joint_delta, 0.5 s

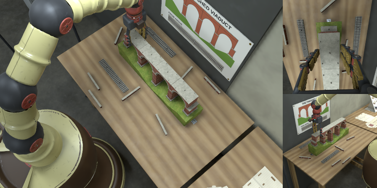R joints -16 23 28 80 0 49 106, 643 174 204, 0 0 -100, 100 -1 0, 66. Torso joints 258. Base. Camera 223 -429 1298, 22 31 -93, 78 -63 -3

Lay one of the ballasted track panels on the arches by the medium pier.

R499491494501499513501502 B500500500
